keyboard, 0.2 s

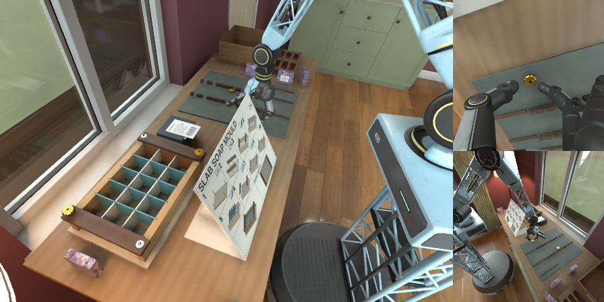R 164 666 866, 0 100 1, -79 -1 61, 37, tips 0 -31 176, 30 125 157, 0 29 178, -30 124 157. Base. Camera 726, 4 72 70, 100 -6 0

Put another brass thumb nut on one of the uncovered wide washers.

> a2 f3 w1 q1
